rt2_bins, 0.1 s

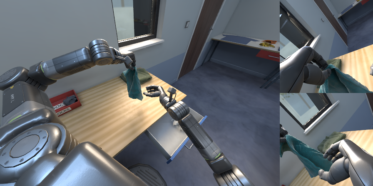R 450 218 1051, -10 96 -27, 99 10 0, 34, tips 16 24 124, 21 72 125, 4 73 125, -13 72 122, -28 75 109. L 468 325 1167, 38 0 -93, -93 0 -38, 0, tips 17 -46 122, 16 -60 126, 4 -57 125, -13 -50 122, -28 -53 109. Base. Head 30 44. Camera 67 44 1443, 62 36 -70, 50 -87 0

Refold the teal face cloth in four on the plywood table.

0 128 133 127 127 128 132 197 128 127 128 128 128 128 128 126 128 128 128 128 128 128 128 128 128 128 128 128 128 255 128 128 128 128 128 128 128 128 128 128 128 128 128 128 128 128 128 128 128 128
